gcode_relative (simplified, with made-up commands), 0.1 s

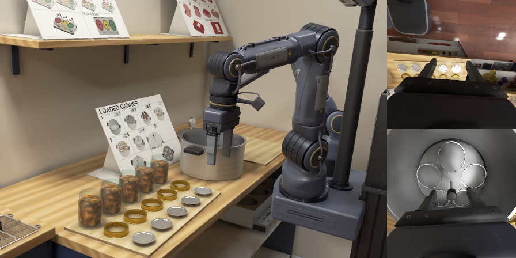R 482 -27 105, 0 0 -100, -62 78 0, 76. L 184 567 281, 0 0 -100, 0 100 0, 74. Base. Camera -241 1505 613, 46 -85 -25, -87 -49 7

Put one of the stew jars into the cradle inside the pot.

T1 G91 G1 X0.2 Y-1.4 Z15.0
T2 G91 G1 X11.7 Y-11.0 Z-4.3 A0.0 B0.0 C-0.5 S74.0
